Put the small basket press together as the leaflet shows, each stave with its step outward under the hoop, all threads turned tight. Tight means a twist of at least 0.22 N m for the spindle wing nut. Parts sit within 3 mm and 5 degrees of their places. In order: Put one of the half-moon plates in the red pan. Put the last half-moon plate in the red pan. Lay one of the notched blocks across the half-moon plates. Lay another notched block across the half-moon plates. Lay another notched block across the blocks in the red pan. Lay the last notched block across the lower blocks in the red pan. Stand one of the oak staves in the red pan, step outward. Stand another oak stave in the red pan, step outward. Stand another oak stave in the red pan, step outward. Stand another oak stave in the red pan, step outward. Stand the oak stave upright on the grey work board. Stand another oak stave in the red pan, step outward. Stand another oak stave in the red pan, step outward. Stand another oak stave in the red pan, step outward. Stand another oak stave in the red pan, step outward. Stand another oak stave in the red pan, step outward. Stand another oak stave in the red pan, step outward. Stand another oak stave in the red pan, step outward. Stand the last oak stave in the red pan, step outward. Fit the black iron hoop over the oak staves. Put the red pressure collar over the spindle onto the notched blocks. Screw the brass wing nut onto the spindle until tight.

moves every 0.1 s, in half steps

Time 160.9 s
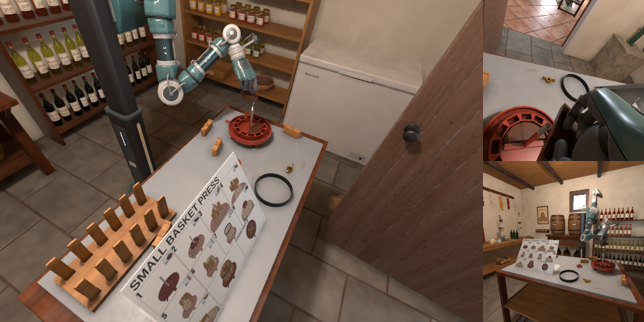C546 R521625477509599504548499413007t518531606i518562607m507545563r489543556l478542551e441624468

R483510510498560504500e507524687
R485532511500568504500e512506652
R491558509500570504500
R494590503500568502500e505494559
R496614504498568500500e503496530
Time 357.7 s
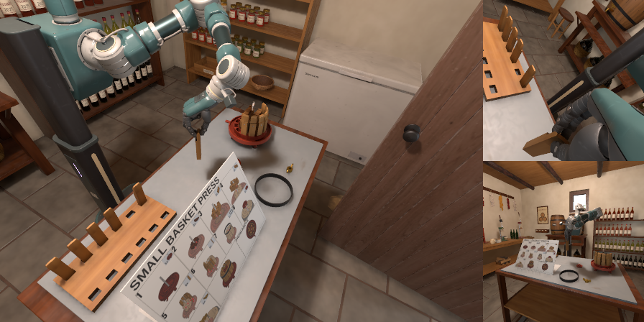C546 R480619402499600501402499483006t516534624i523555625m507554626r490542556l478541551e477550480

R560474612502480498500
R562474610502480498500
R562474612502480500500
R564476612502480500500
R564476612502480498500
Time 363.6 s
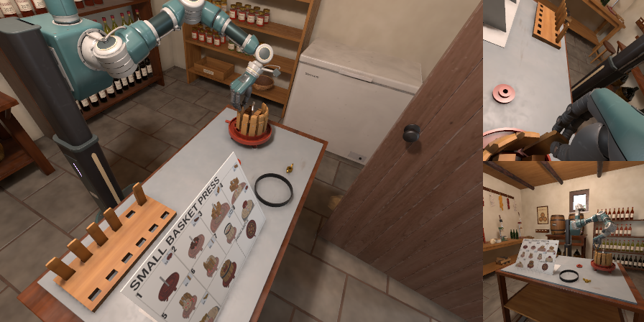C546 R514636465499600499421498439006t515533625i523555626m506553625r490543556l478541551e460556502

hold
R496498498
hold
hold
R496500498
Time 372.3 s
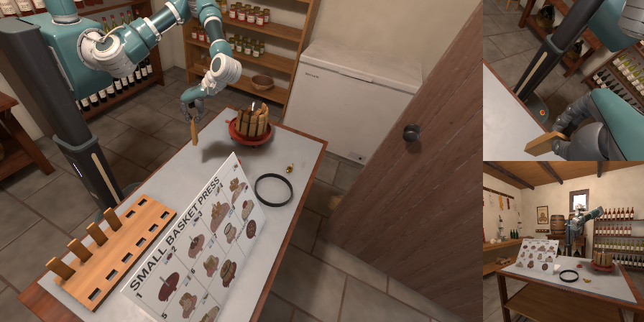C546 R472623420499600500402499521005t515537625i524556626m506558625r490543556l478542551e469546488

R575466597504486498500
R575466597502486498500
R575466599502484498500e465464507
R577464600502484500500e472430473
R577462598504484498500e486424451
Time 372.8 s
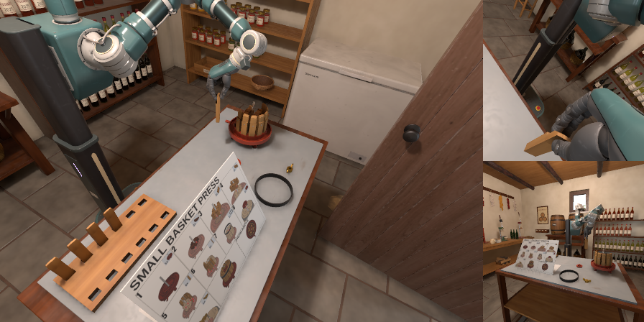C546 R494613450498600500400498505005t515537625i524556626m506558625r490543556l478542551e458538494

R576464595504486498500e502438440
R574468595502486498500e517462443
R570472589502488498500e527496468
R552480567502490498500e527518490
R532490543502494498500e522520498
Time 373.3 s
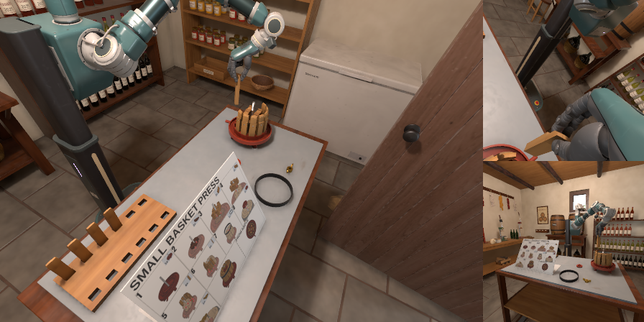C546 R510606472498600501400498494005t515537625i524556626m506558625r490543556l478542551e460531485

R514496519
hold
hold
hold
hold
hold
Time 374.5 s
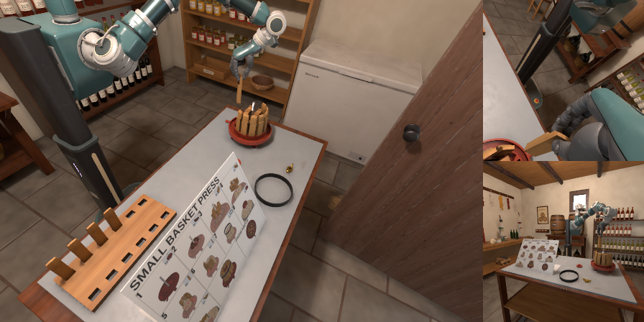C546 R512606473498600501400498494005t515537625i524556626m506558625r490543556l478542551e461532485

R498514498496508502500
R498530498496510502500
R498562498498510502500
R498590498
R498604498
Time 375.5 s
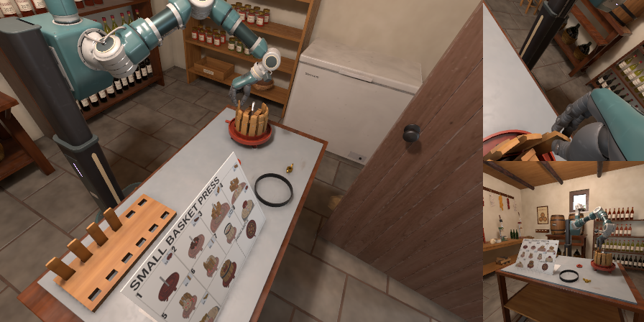C546 R512636473497600499400497501005t515537625i524556626m506558625r490543556l478542551e470548488

hold
hold
R496500498
R496502498
R496504500
R498506500t504514495i498490496m500493496
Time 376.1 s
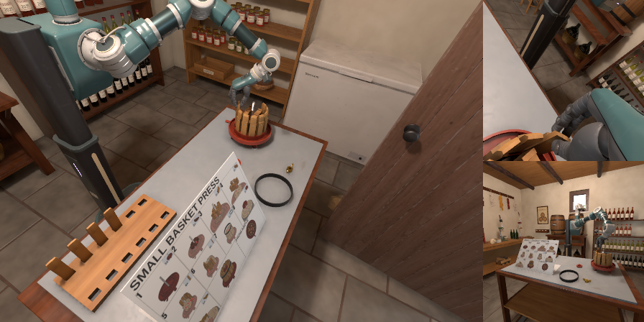C546 R512637472497600499400497501005t515537625i524556626m506558625r490543556l478542551e470548488

R498508500
R496510498
R496506500
hold
hold
hold
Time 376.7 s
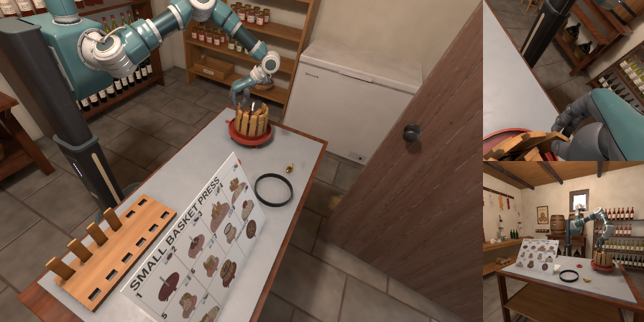C546 R512639472497600499400497501005t515536625i525555626m506557625r490543556l478542551e471549488

R496512500500502500500t501508498i499496499m500497499
R496522500t500500501i500499500m500499500
R496520500500502500500t500499500i500501500m500501500
R496510500t500499500i500502500m500502500
R496500498t500499499m500503500
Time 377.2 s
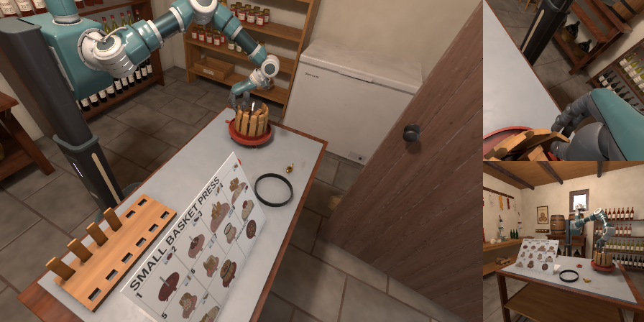C546 R512643473497600499400497503009t515534625i525557626m507559625r490543556l478542551e471552489

R496494498t500498500i500503500m500503500
R498486500t500492499i499509499m500508500r500499504l500499501
R496478500t500491499i499510499m500509500l501498505
R494460495t500494499m500506500r500498507l500499504
R489450489l500499503
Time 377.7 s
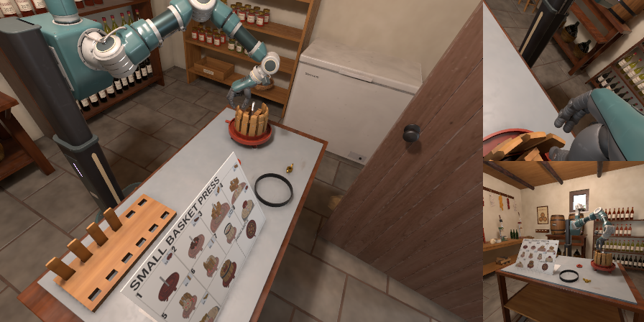C546 R512638472497600499400497503027t515526624i524567625m507568625r490541560l479540555e470549488

R475458470500504500500r500501503l500500502
R457478444500506500500r500500502e489466487
R439496418500508500500r500500502l500500502e494466481
R429506403500510500500e498470478
R423508396498510500500l500500502e502476474
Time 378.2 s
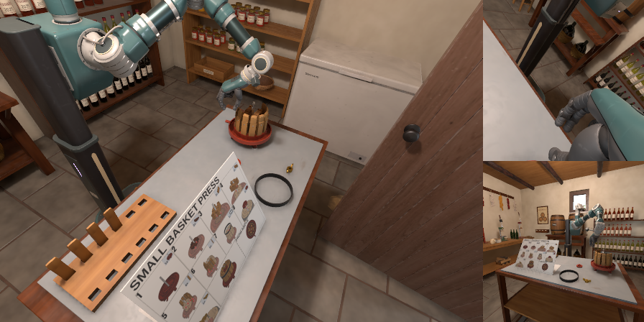C546 R500633456497600500400497508028t515525624i524568625m507568625r490541565l478540558e467539485

R421508394498510500500r500499501
R419506394500510500500l501500501
R419506394500510500500
R422508392498510500500
R422508392498512500500l500499501
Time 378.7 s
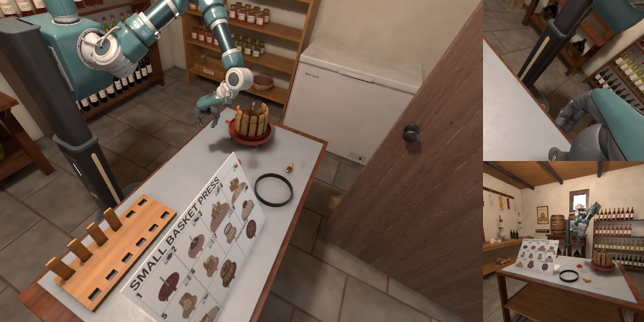C546 R480635428498600500402498518028t515525624i524568625m507568625r490540566l479540559e470534475

R421508394498512500500
R421508394498510500500
R422508392500510500500
R422506392500510500500
R422508392498510500500
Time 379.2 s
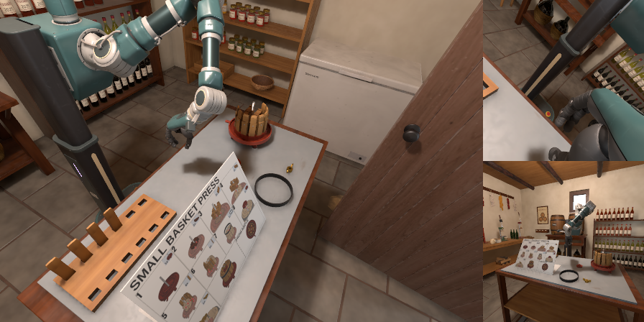C546 R460637400499600501404498528028t515525624i524568625m507568625r490540566l478539560e480536455

R420508392498510500500
R420508392498510500500
R422508392498510500500
R422508392498510500500
R422508392498510500500
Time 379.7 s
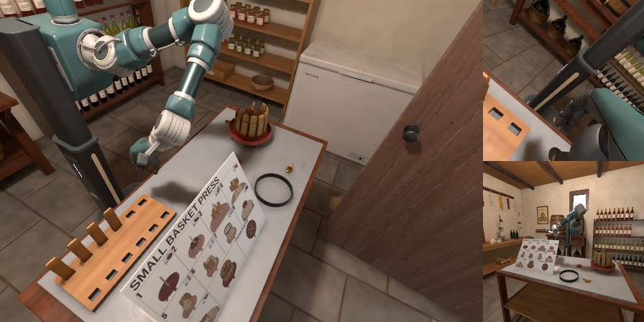C546 R442639374499600501407499536028t515525624i524568625m507568625r490540566l478539560e486546428

R422508392498510500500
R423508394498510500500
R430512405498510500500
R439516420498508500500
R459516448498504500500
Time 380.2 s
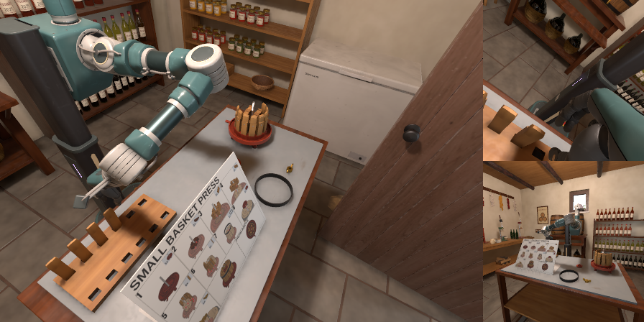C546 R421643345500600501411499546028t515525624i524568625m507568625r490540566l478539560e486571402

R478512474
R493506493
hold
hold
hold
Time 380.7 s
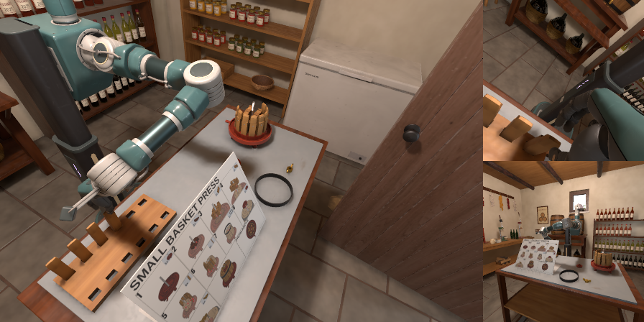C546 R419645341500600500411500546028t515525624i524568625m507568625r490540566l478539560e485576398

hold
hold
R500498504
R499498506
hold
R500500504
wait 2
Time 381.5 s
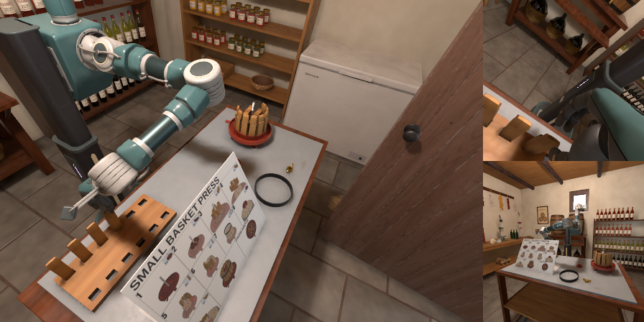C546 R419645341500600500411500546028t515525624i524568625m507568625r490540566l478539560e485576399

R498510504500502500500t500504500i500496500m500495500
R498520504
R498528504i500496500
R500528502t500503500i500495500m500495500
R500522504t500503500m500495500
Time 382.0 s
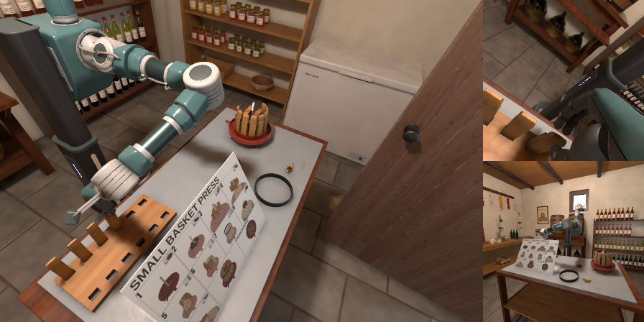C546 R419650341500600500412499547019t515529624i524563625m507563625r490540566l478539560e484578398

R498512504t500503500i500495500m500495500
R498504504t500503500i500495500m500495500
Rt500503500i500495500m500495500
Rt500503500i500495500m500495500
Rt500499500i500495500m500499500
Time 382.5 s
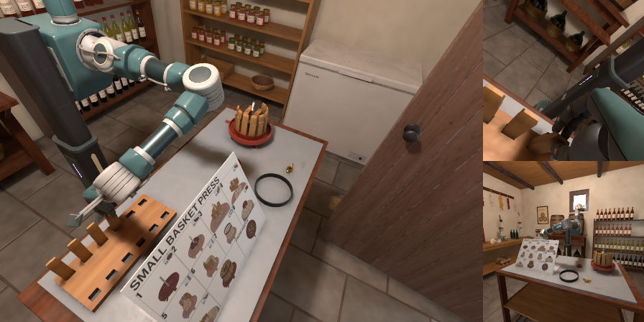C546 R419652342500600500412500547009t515533624i524557625m507556626r490540566l478539560e484578397

Rt500501500i499499500m500499500
Rt501507498i499498499m499497498r500500499l501500499
R500490502t501513496i499497498m499495497r500500497l501500497
R500478502t501514496i499495498m499494497
R498466502r500500497l501500497
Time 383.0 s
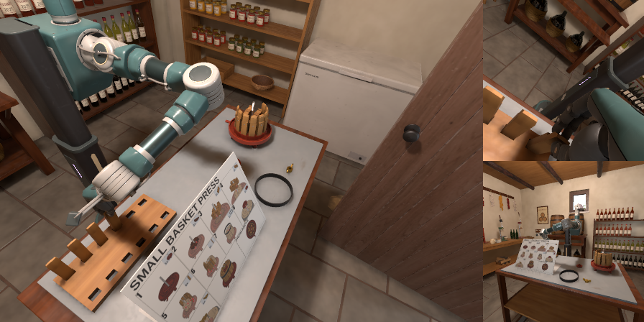C546 R419650341500600500412500547006t515534624i524555625m506555625r490540564l479539558e484577398

R498458504i498494498r500500497l501501497
R501464506m500493497
R507472513r500500497l500500498
R521470534r500500497l500500498
R540464562
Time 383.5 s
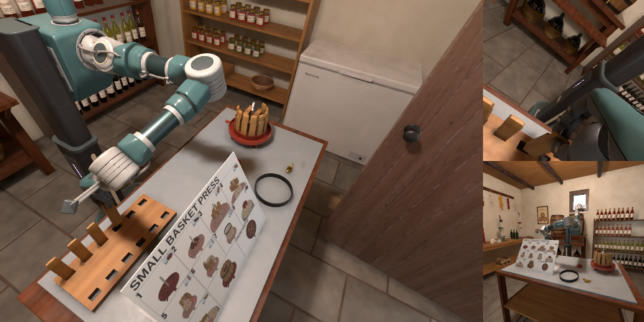C546 R420642343500600500412499547006t515534624i523555625m506555625r490540560l479539554e486571402

R558464588
R569468605r500501498l500501498
R574470609
R574470609
R574470609r499501499l500501499
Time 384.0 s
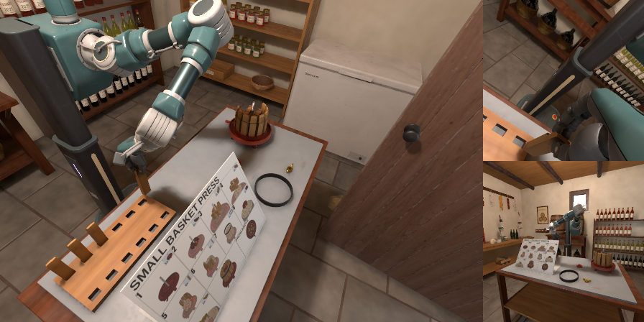C546 R439633371500600500411500546006t515534624i523555625m506555625r491541557l479540551e486545429

R574470609
R574470609
R574470609m499494497r500502500l500501500
R574470609
R574470607
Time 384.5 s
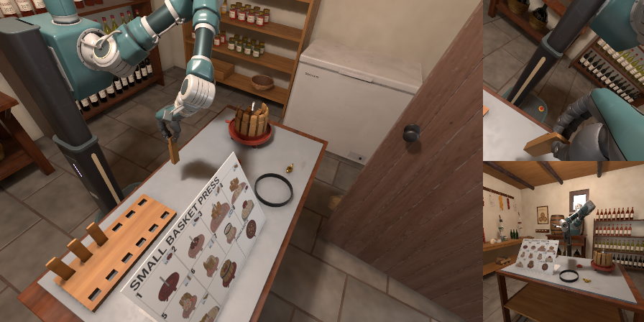C546 R458625400499600499411499546006t515534624i523555625m506555625r490542556l478542551e477534460

R574472607
R574472607504502500500
R574470607
R577470606
R576470607
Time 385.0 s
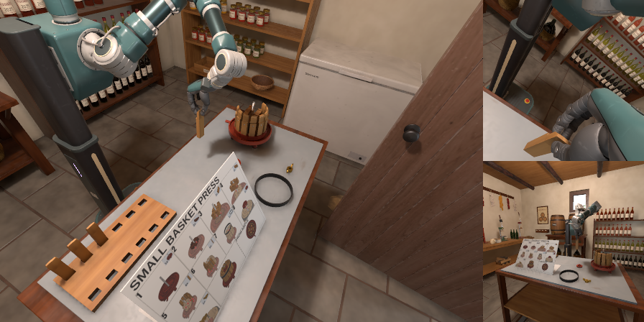C546 R476618426498600500412498547006t515534624i523555625m506555625r490543556l478542551e465533481

R574470607e471496531
R574470607t500512496r500500499e474470498
R574468607504500498500e482458472
R576468607e495468465
R576470607e510496483
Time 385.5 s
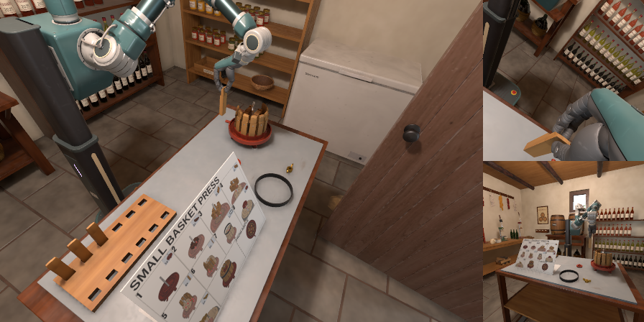C546 R497610458498600500411498546006t514534624i523555625m506555625r490543556l478542551e458527482

R577474606e520520500
R569480599e529524495
R551486575e528512480
R532490545e524508482
R514494519
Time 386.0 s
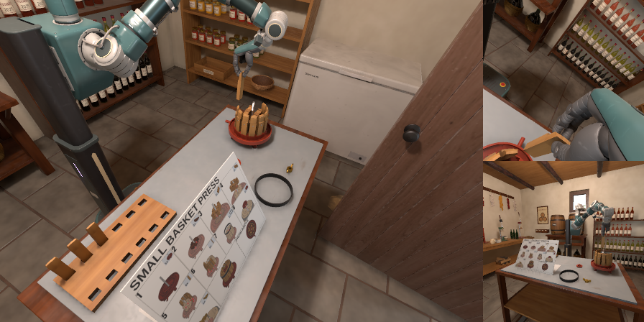C546 R513606481498600500411498546006t514534624i523555625m506555625r490543556l478542551e462530481

R504498504
hold
hold
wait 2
R496498498
R494498495t499511496
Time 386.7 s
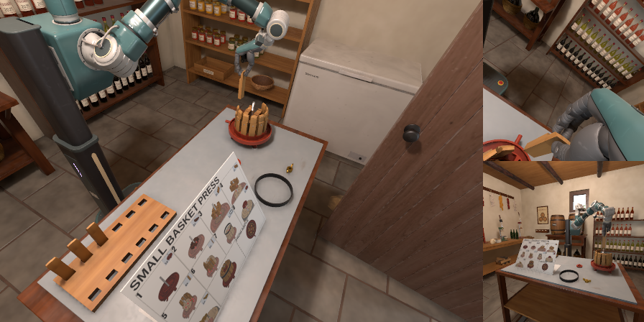C546 R514606481498600501412498547006t514534624i523555625m506555625r490543556l478542551e463530481

hold
hold
hold
R496508500500498500500
R494526497
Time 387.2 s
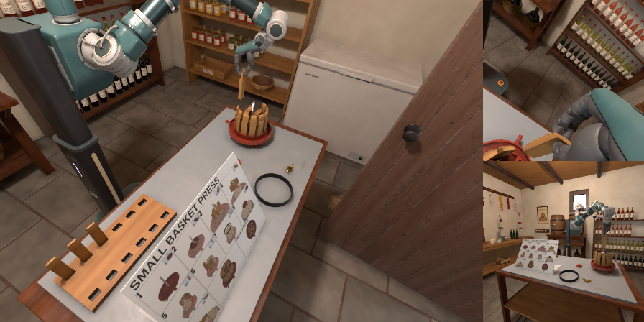C546 R513606481498600501411498546006t514534624i523555625m506555625r490543556l478542551e463530481

R492560497502496500500
R494592497
R496608498
R498606498
R496576500500500498500e526540502
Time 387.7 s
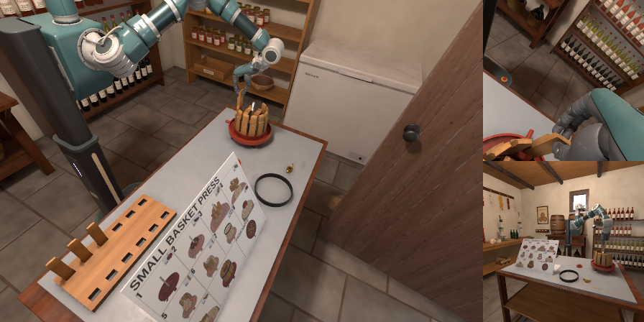C546 R513627481498600502411497545006t513534624i523555625m506555625r490543556l478542551e469541484

R496542500
R496514500
R496504500
Rt501511497
hold
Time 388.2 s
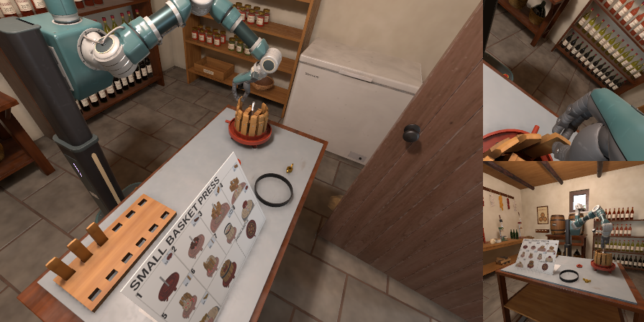C546 R513636481498600502411498545006t514534624i523555625m506555625r490543556l478542551e471544484

hold
R496502498
R494506499
R494506499
R496506500
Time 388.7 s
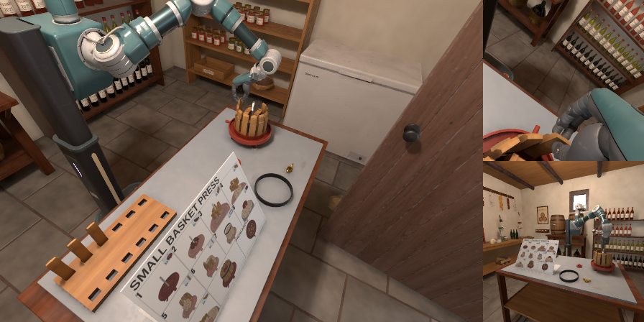C546 R513637481498600502411498545006t514534624i523555625m506555625r490543556l478542551e471544484

R496508500
R496510500
hold
R498502498
hold
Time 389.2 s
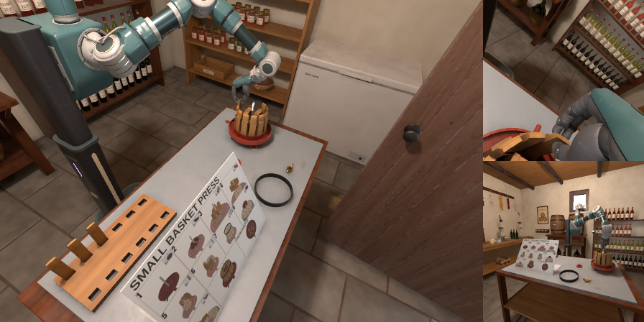C546 R513639481499600502411498545006t514534624i523555625m506555625r490543556l478542551e472546485

hold
R496510498500502500500t501509497i500496498m500495498
R498520498502504502500t500503499i500499499m500498499
R498518498t500499500i500501500m500501500
R498508500t500499500i499501500
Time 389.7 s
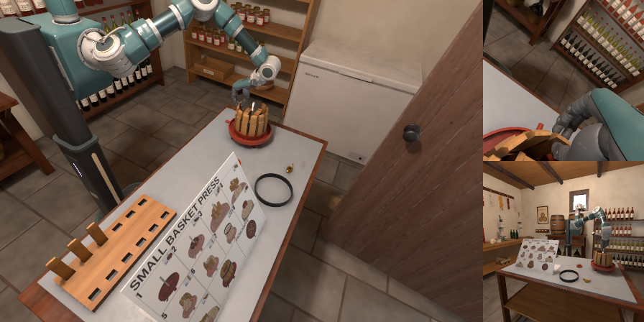C546 R513642480497600503411496546008t514533624i523556625m506556625r490543556l478542551e473548484

Rt500498500i499502500m500502500
R496494500t500498500i500503500m500503500
R498486500t500494500i500507500m500507500r500499501l500499501
R496476498t501492500i501511500m500511500r500497503l500500503
R494460495t501495500r500498506l500499504
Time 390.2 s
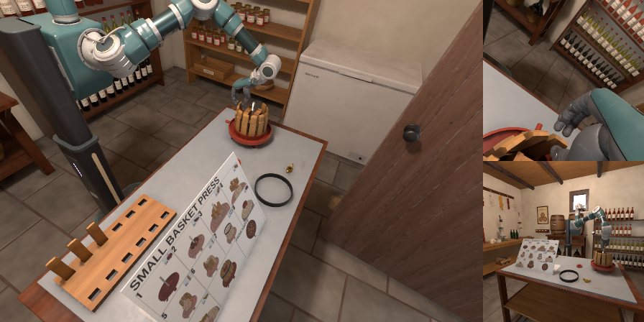C546 R513641481497600503411496546017t514529624i523561625m506561625r490542556l478542551e473547484

R489450487r500499504l501498506
R471460463r500500503
R454480437r500500502l500499502
R438496414r500500502l500500502e492470479
R429504397498500500500r500500502e496472474
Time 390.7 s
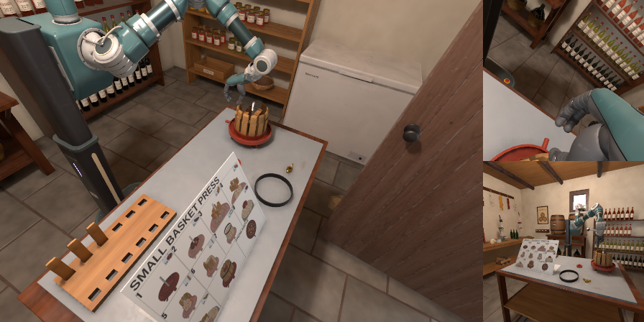C546 R504633468498600503411497546028t514525624i524568625m506569625r490540563l478540558e468537481

R424506389r500500502e503476470
R422506388r500500502
R420508388r500500502l501499501
R420508388498500500500
R422508386
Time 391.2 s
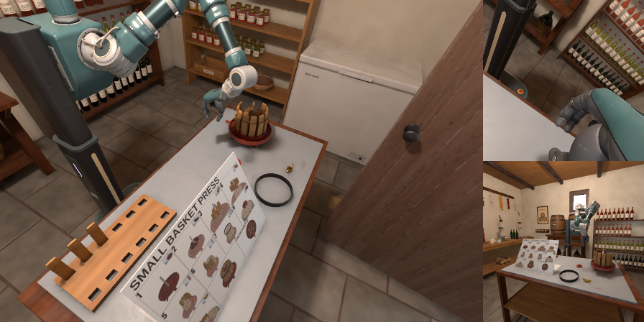C546 R485635439499600503412498547028t514525624i524568625m506569625r490540566l479539560e470532473

R422508386
R422508386498500500500e530504436
R422506388
R422506386
R422508386
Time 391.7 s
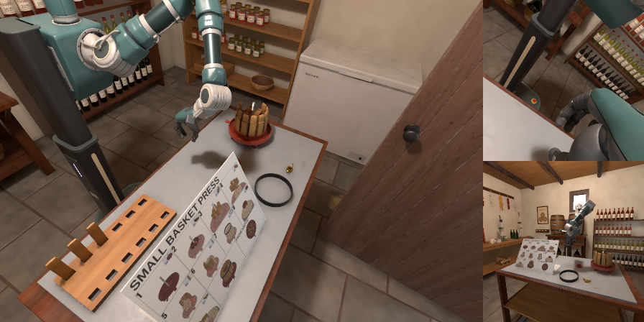C546 R465636409499600502412498547028t514525624i524568625m506569625r490540566l479539560e477533456

R422508386
R422508386496500500500
R422508386
R420508386
R420508384
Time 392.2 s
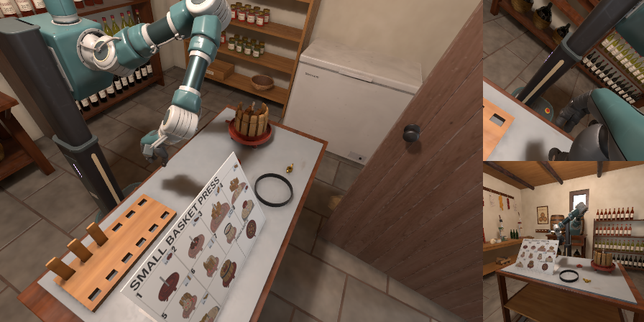C546 R445639379500600502412499547028t514525624i524568625m506569625r490540566l479539560e485542432

R422508384
R422508386
R422508386
R422508386496500500500
R424508389
